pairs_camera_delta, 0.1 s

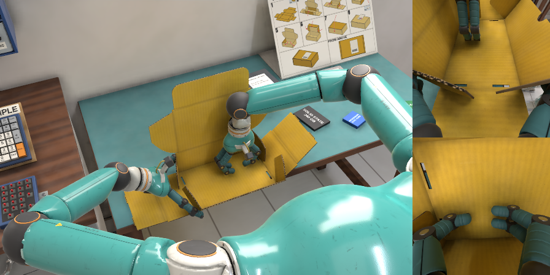R 93 89 1284, 3 73 68, -93 27 -25, 30, tips 0 -24 129, 12 23 130, -12 23 130. L -44 133 1209, 75 16 64, 38 69 -62, 126, tips 0 102 126, 12 -101 129, -12 -101 129. Base. Camera 952, -4 -73 -69

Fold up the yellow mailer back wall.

R: position x=+2 y=+8 z=+8 rotation rx=-0.2 ry=+0.4 rz=-0.6 grip=+9 thumb thumb_x=+0 thumb_y=-2 thumb_z=+2 index index_x=+0 index_y=+7 index_z=+4 middle middle_x=+0 middle_y=+6 middle_z=+4 | L: position x=-2 y=-6 z=-5 rotation rx=-2.3 ry=+1.5 rz=-1.5 thumb thumb_x=+0 thumb_y=-3 thumb_z=+2 index index_x=+0 index_y=+0 index_z=+0 middle middle_x=+0 middle_y=+6 middle_z=+4 | base forward=+0 left=+0 turn_left=+0.0
